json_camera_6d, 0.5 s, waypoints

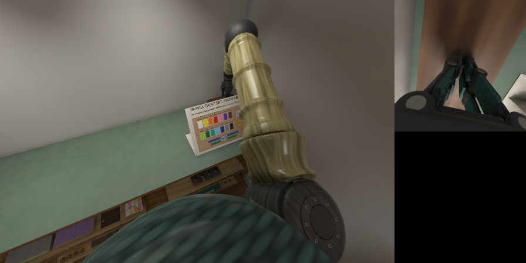R 228 -267 1110, 1 65 76, 40 70 -60, 8. Base. Head -33 48. Camera 725, 0 -67 -74
{"arm": {"position": [0.228, -0.267, 1.110], "rotation": [0.916, -0.311, 0.253, 0.401, 0.696, -0.596], "gripper": 0.008}, "base": [0.000, 0.000, 0.000], "head": [-0.584, 0.832]}

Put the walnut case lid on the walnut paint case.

{"arm": {"position": [0.227, -0.267, 1.113], "rotation": [0.916, -0.313, 0.252, 0.402, 0.701, -0.590], "gripper": 0.000}, "base": [0.000, 0.000, 0.000], "head": [-0.583, 0.831]}
